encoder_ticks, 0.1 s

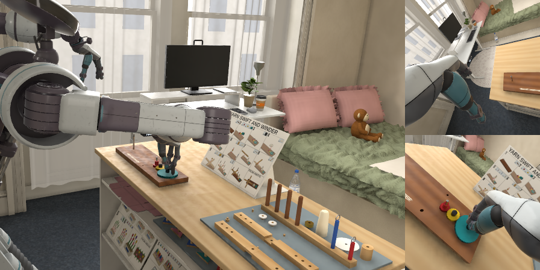R joints 106 20 -103 111 41 -74 89, 636 132 71, 0 0 -100, 97 22 0, 0, tips 21 54 153, 33 64 155, 8 63 153. L joints 71 119 -40 130 80 -67 61, 454 576 382, 0 0 -100, -82 -57 0, 119, tips 21 14 152, 30 -130 154, 6 -130 154. Torso joints 486. Base. Camera -233 -1396 755, 54 79 -29, 84 -54 7
3254,2280,871,3315,2511,1205,3066,0,21,54,153,33,64,155,8,63,153,2854,3399,1595,3528,2963,1287,2745,119,21,14,152,30,-130,154,6,-130,154,486,0,0,2048

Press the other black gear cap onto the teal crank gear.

3272,2292,885,3329,2533,1195,3059,29,22,29,154,35,91,156,9,92,156,2856,3401,1596,3529,2964,1287,2745,119,21,14,152,30,-130,154,6,-130,154,486,0,0,2048
